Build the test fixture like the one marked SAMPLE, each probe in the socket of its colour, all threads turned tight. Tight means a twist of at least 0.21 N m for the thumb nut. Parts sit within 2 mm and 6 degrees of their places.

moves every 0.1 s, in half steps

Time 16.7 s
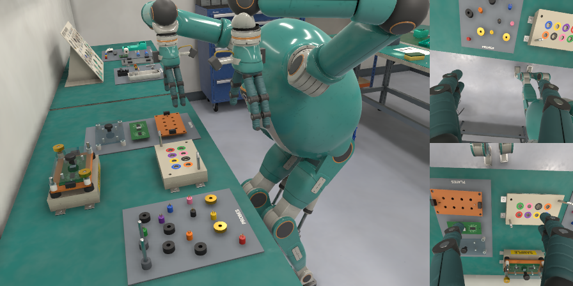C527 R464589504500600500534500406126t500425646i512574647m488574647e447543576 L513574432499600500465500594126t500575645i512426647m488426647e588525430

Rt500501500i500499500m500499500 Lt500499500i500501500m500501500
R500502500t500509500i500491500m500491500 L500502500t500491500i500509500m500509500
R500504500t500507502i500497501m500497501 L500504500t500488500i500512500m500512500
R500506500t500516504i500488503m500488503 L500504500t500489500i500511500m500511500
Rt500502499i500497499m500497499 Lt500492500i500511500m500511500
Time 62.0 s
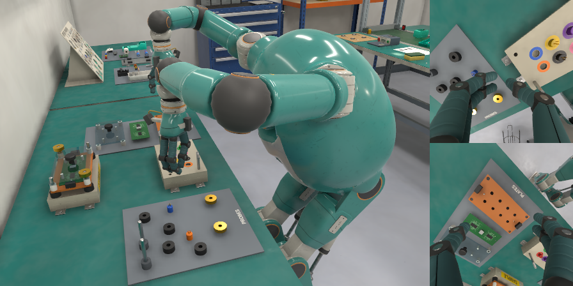C527 R453601544500600500587500450110t500436646i512563647m488563647e482550613 L470613438496600493541508591014t500516645i512485646m488485646e508550378

L523502393
L523500393
L523500393
L523500395
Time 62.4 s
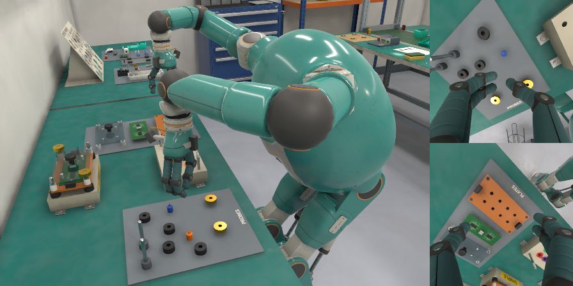C527 R453601544500600500587500450110t500436646i512563647m488563647e481551613 L475613414496600493541508591015t500516645i512485646m488485646e527551365

L521508397
L520518407
L513538441e543502488
L505552476
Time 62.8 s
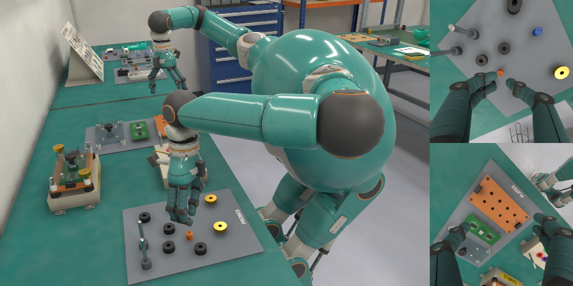C527 R453601544500600500587500450110t500436646i512563647m488563647e481551613 L479620397497600493541508591015t500516645i512485646m488485646e543551360

L500536494
hold
hold
L500500502
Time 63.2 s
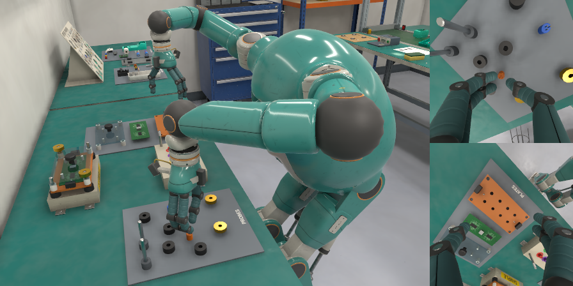C527 R453601544500600500587500450110t500436646i512563647m488563647e481551613 L479623397497600492541508591015t500516645i512485646m488485646e543553360

L500502502
L500514500500498502500
L500528498
L500528498
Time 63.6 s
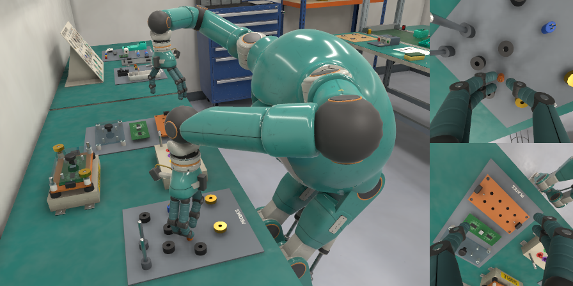C527 R453601544500600500587500450110t500436646i512563647m488563647e481551613 L479627397496600492540509591015t500516645i512485646m488485646e542554360

L498522500t500496500i500503500m500504500
L500514502i500504500m500505500
L500506500t500496500i500504500
Lt500499500i500500501m500501500
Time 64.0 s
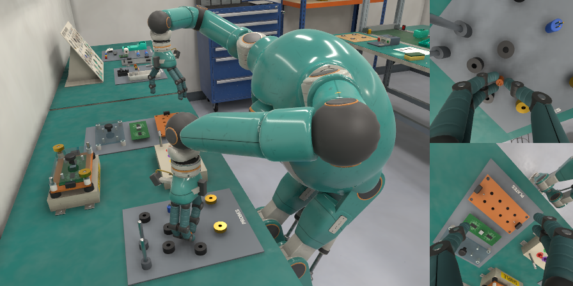C527 R453601544500600500587500450110t500436646i512563647m488563647e481551613 L478629397496600492540509591007t500513645i512488646m488488647e542555360

Lt500496499i500502499m500503499
Lt500497499m500502499
Lm500503499
L500496500
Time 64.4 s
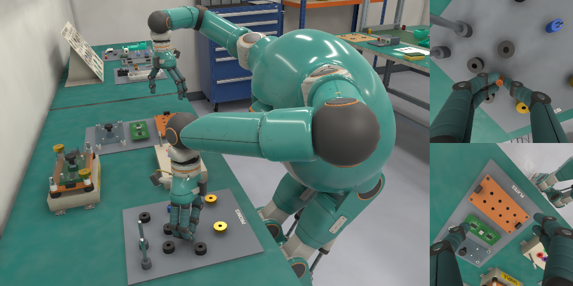C527 R453601544500600500587500450110t500436646i512563647m488563647e481551613 L478629397496600492540509591006t500511645i512489646m488489646e542555360

L500470504i500501500
L498442510t500497499
L497424528
L496424550i500502500m500503499
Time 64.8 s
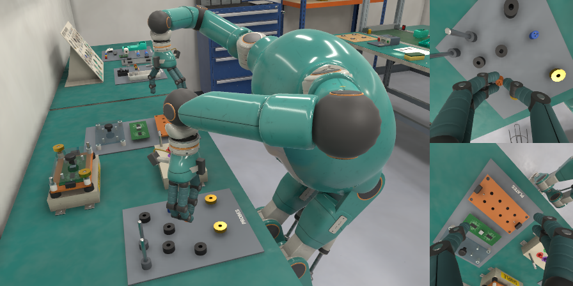C527 R453601544500600500587500450110t500436646i512563647m488563647e481551613 L478616401495600492540509591005t500511645i512489646m488489646e542552360

L493446576e451480518
L492472596t500497499i500503499e431484525
L493490602t500496499m500504499e419494532
L491496605502502498500e414492542
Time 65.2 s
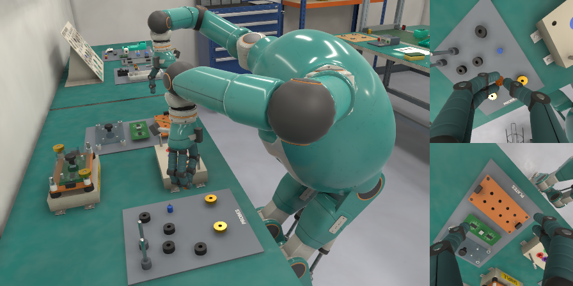C527 R453601544500600500587500450110t500436646i512563647m488563647e481551613 L477610422495600492541509591004t500511645i512489646m488489646e528549366

L491500607
L491500607t500496498i500503499
L491500607t500495498m500505498
L491502607
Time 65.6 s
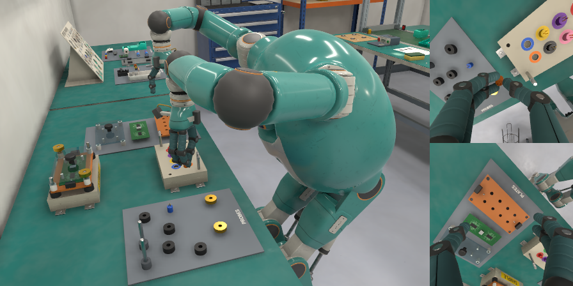C527 R453601544500600500587500450110t500436646i512563647m488563647e481551613 L475610446496600493541508591004t500510645i512490646m488490646e508548378

L493512600e427498575
L492524594
L495538566
L498546534
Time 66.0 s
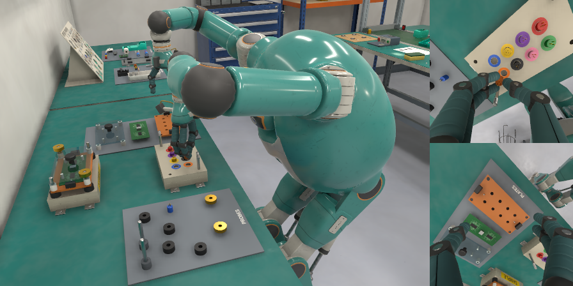C527 R453601544500600500587500450110t500436646i512563647m488563647e481551613 L474617463496600493541508591004t500510645i512490646m488490646e495549393

L499532512
hold
L500500500
hold
hold
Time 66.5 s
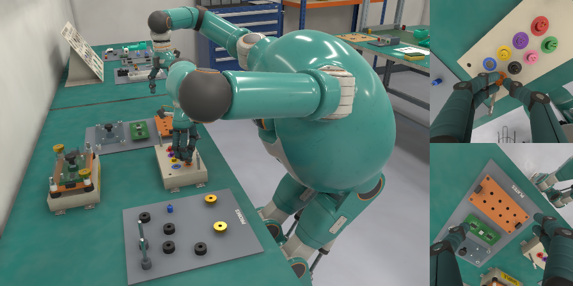C527 R453601544500600500587500450110t500436646i512563647m488563647e481551613 L474619464496600493541508591004t500510645i512490646m488490646e493552395

L502504500
L502510500
L502512500
L502512500t500497499m500503499
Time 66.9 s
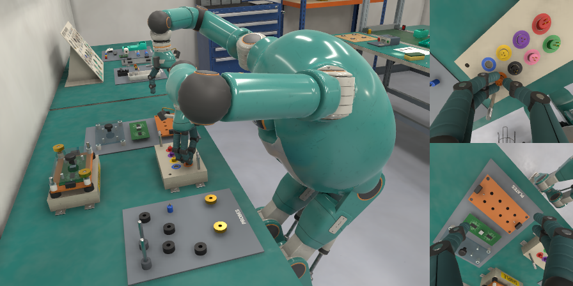C527 R453601544500600500587500450110t500436646i512563647m488563647e481551613 L474621464496600493541508591004t500510645i512490646m488490646e493553395

L500508500t500499500i500501500m500501500
L500504500t500501500i500499500m500499500
L500502500t500502500i500498500m500498500
Lt500503500i500496500m500497500
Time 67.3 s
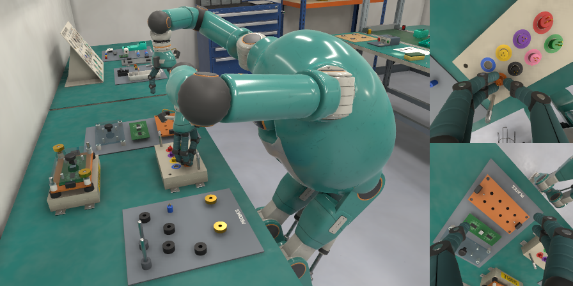C527 R453601544500600500587500450110t500436646i512563647m488563647e481551613 L474622464496600493541508591007t500512645i512488646m488488647e493554395

Lt500503500m500497500
Lt500503500
Lt500503500
L498490498
L498466492t500502500
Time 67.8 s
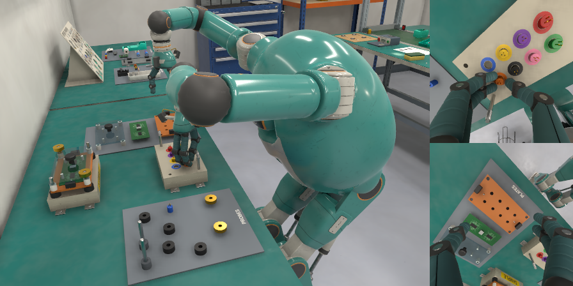C527 R453601544500600500587500450110t500436646i512563647m488563647e481551613 L474621464496600493541508591013t500515645i512485646m488486647e493553395

L495454472
L487462443
L482480419e551488440
L482492407m500499500e555494441
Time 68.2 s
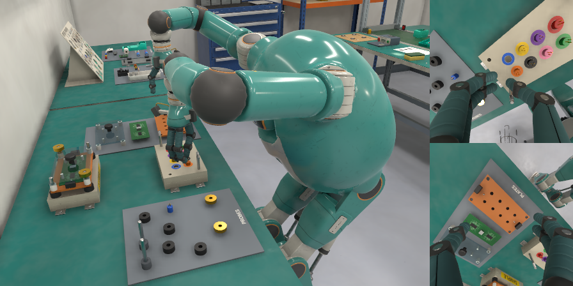C527 R453601544500600500587500450110t500436646i512563647m488563647e481551613 L471614453496600493541508591014t500516645i512485646m488485647e500549386

L482498405
L480502405498500500500
L480506407
L482520415
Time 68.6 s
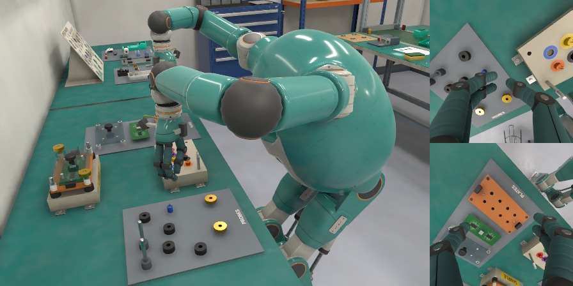C527 R453601544500600500587500450110t500436646i512563647m488563647e481551613 L467614432496600493541508591014t500516645i512485646m488485647e513551374

L487534433
L492546460
L497540486
L500520498
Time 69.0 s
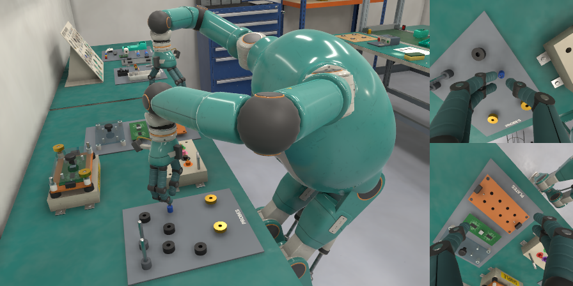C527 R453601544500600500587500450110t500436646i512563647m488563647e481551613 L465622422496600493541508591014t500516645i512485646m488485647e517555370

L500504502
hold
hold
L500514500e498498502
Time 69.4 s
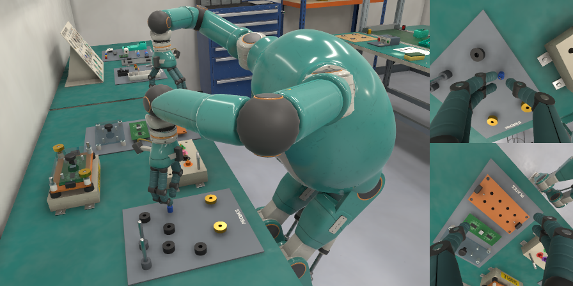C527 R453601544500600500587500450110t500436646i512563647m488563647e481551613 L465623422496600492541509591014t500516645i512485646m488485647e517555370

L500528500
L500528500
L500522500t500497501i500504500m500505500
L500514500500498500500t500496501i500505500
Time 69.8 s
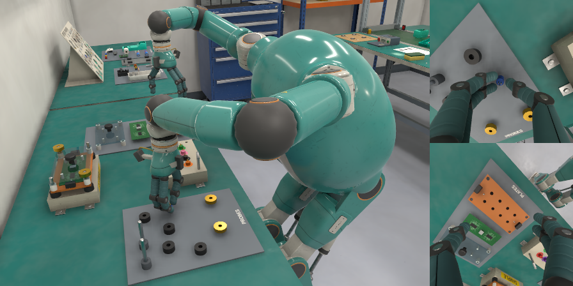C527 R453601544500600500587500450110t500436646i512563647m488563647e481551613 L465629422496600492541509591011t500515646i512487647m488487647e516557370

L500506500t500496500m500505500
L500502500t500497499m500503499
Lt500494497i500504498m500505498
hold
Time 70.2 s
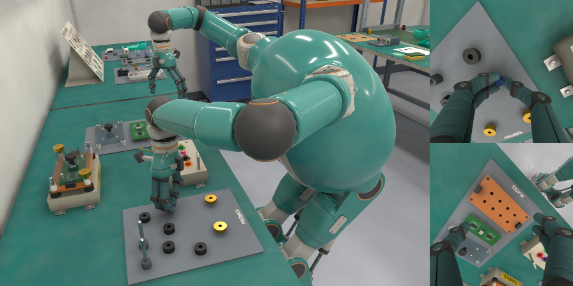C527 R453601544500600500587500450110t500436646i512563647m488563647e481551613 L465629422496600492541509591005t500512645i512490646m488490646e516557370

hold
L500472506t500496499
L499446518i500502500
L500442548
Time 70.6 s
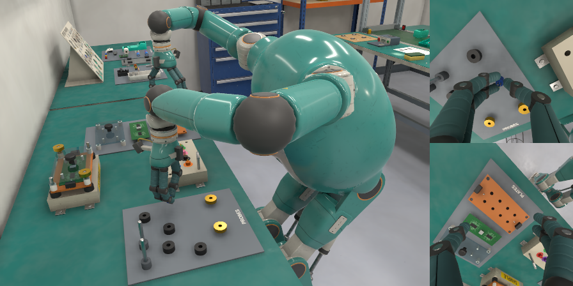C527 R453601544500600500587500450110t500436646i512563647m488563647e481551613 L465622425496600492540509591004t500511645i512491646m488490646e516555371

L500454578
L500472596e440484551
L501488602e435484563
L501498604
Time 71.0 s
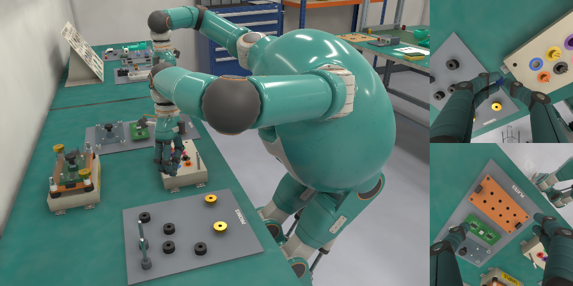C527 R453601544500600500587500450110t500436646i512563647m488563647e481550613 L465617446496600492540509591004t500511645i512491646m488490646e504551381

L501504600
L500512578502502500500
L500518554
L501514526
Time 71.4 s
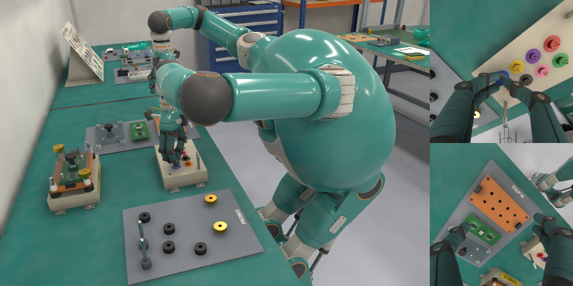C527 R453601544500600500587500450110t500436646i512563647m488563647e481550613 L466619462496600493541508591004t500511645i512491646m488490646e493553394

L500504508
hold
hold
L500504498
L500510498
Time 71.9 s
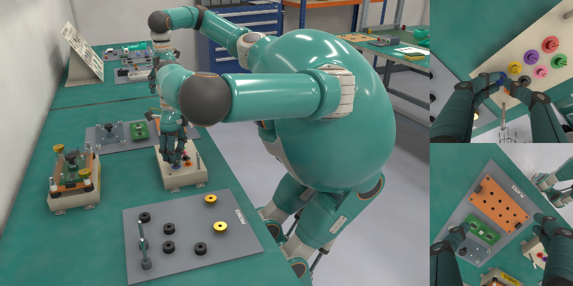C527 R453601544500600500587500450110t500436646i512563647m488563647e481550613 L466620462496600493541508591004t500511645i512491646m488490646e493553395

L500512500
L500510500t500497499
L500508500t500499500i500501500m500501500
Lt500501500i500499500m500499500
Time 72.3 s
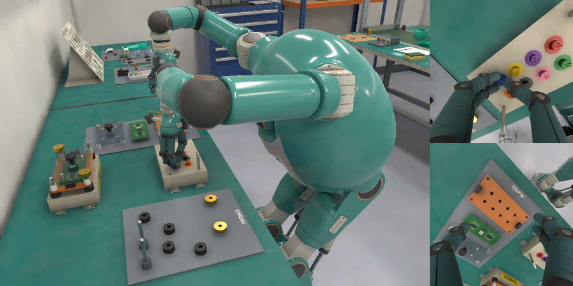C527 R453601544500600500587500450110t500436646i512563647m488563647e481550613 L465622462496600493541508591005t500512645i512490646m488489647e492555395

Lt500502500i500498500m500498500
Lt500504500i500496500m500497500
Lm500497500
Lt500503500
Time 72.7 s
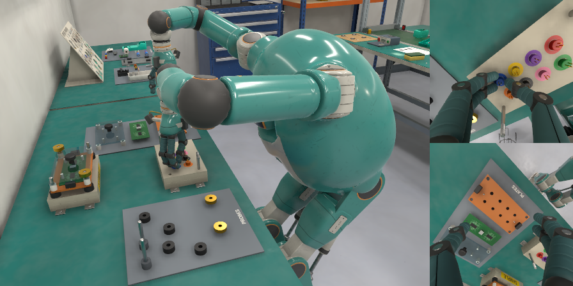C527 R453601544500600500587500450110t500436646i512563647m488563647e481550613 L466622462496600493541508591011t500514645i512487646m488486647e492555395

hold
L500488498t500502500
L500462492
L497442478500496500500i500499500
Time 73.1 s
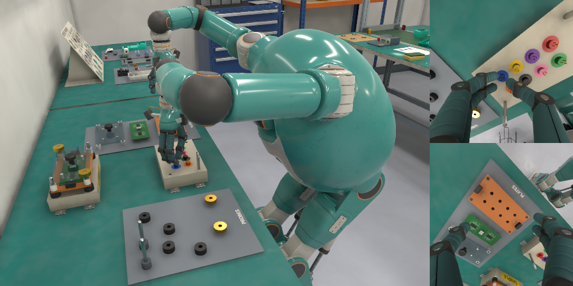C527 R453601544500600500587500450110t500436646i512563647m488563647e481550613 L465617460496600493541508591014t500516645i512486647m488485647e493553394

L492440454500486500500
L489454428500478500500i500499500e544472454
L488474408500472500500i500499500m500499500
L487490400498470500500
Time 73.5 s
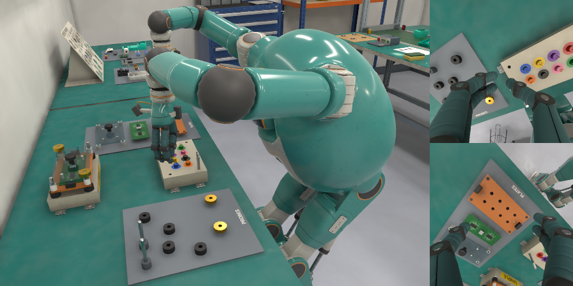C527 R453601544500600500587500450110t500436646i512563647m488563647e481551613 L463608444497600493524508597014t500517645i512485647m488485647e502548385

L485498397498468498500
L485500397500470498500
L485500397500470500500
L485500399498470502500
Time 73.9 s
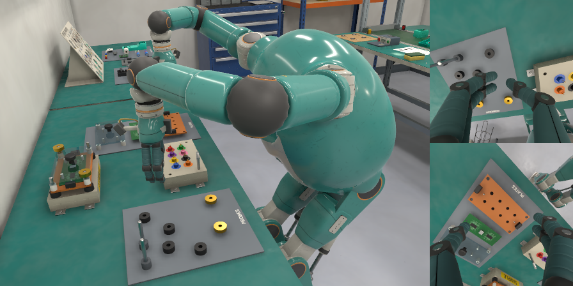C527 R453601544500600500587500450110t500436646i512563647m488563647e481550613 L460608421499600493502508600015t500517645i512485647m488485647e513549374

L485500399498470500500e547498470
L485500399498470500500e539500476
L486500403500468500500e533502480
L488504414500472500500
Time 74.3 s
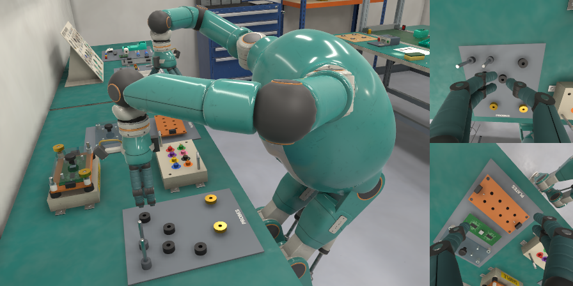C527 R453601544500600500587500450110t500436646i512563647m488563647e481551613 L457608399501600493478507597015t500517645i512485647m488485647e522550368

L491512436498482500500
L494512458498492500500
L497506482
hold
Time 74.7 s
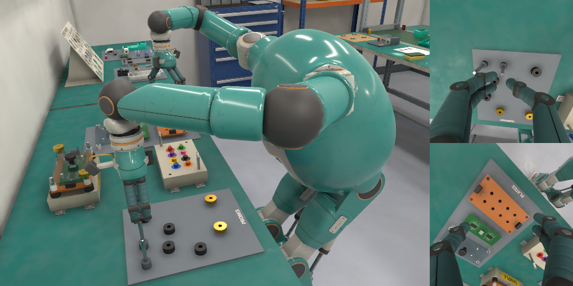C527 R453601544500600500587500450110t500436646i512563647m488563647e481551613 L456610392502600492473508596015t500517645i512485647m488485647e524551367

hold
L500514500
L500528500500500502500
L500530500
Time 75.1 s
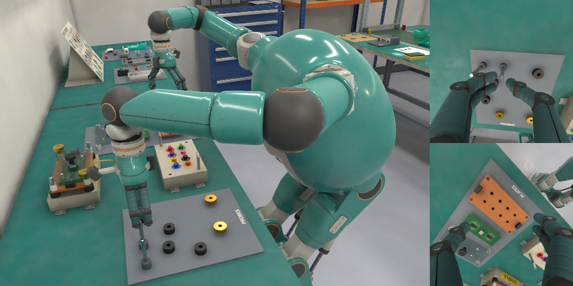C527 R453601544500600500587500450110t500436646i512563647m488563647e481551613 L456614392501600492473508596015t500517645i512485647m488485647e525552366

L500520500t500497501i500504500m500505500
L500512500t500496501i500505500
L500506500t500496500i500505500m500505500
Lt500494500i500505500m500506500
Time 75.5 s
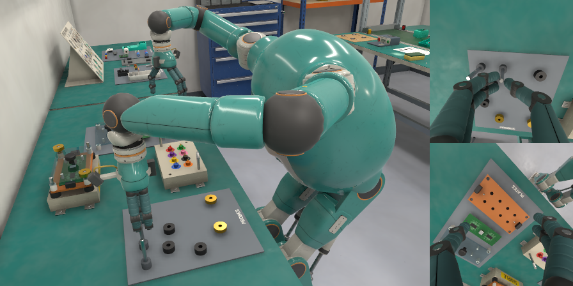C527 R453601544500600500587500450110t500436646i512563647m488563647e481551613 L456616392501600492473508596006t500513646i512490647m488489647e525553366

Lt500494500i500505500m500506500
Lt500495500i500505500m500506500
Lt500498499i500502499m500501499
Lt500496497i500505497m500502498
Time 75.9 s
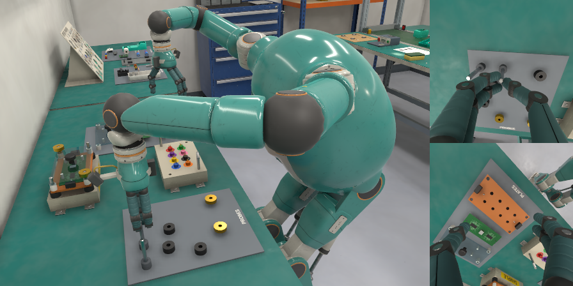C527 R453601544500600500587500450110t500436646i512563647m488563647e481551613 L456616392501600492473508596000t500510646i512491647m488495646e525553366

Lt500495497i500506497m500502498
Lt500493497i500507497m500504498
Lt500494498m500503499
L500494502
